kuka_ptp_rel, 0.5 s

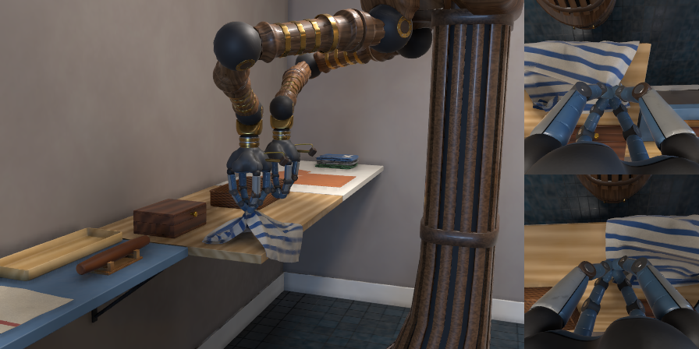R joints 28 82 -118 122 68 -71 56, 463 -28 109, 0 0 -100, 73 68 0, 4, tips 0 -9 180, 14 0 179, 1 14 179, -12 2 182. L joints 57 85 -122 128 65 -69 31, 470 233 110, -1 0 -100, -69 73 1, 6, tips 0 12 177, 8 2 172, 3 -14 175, -6 -5 176. Torso joints 464. Base. Camera -209 1913 494, 35 -92 -16, -93 -36 1

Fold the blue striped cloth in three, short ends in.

R: PTP_REL {A1 0.07, A2 0.04, A3 0.11, A4 0.02, A5 0.29, A6 -0.06, A7 -0.20}
R: GRIP(0.0)
R: SET_thumb({thumb_x 0.0, thumb_y 0.6, thumb_z -0.9})
R: SET_index({index_x -4.2, index_y 0.2, index_z -0.9})
R: SET_middle({middle_x 0.0, middle_y -4.5, middle_z -1.3})
R: SET_ring({ring_x 0.7, ring_y 0.2, ring_z -2.0})
L: PTP_REL {A1 0.04, A2 -0.01, A3 -0.03, A4 0.12, A5 -0.11, A6 -0.03, A7 0.11}
L: GRIP(0.0)
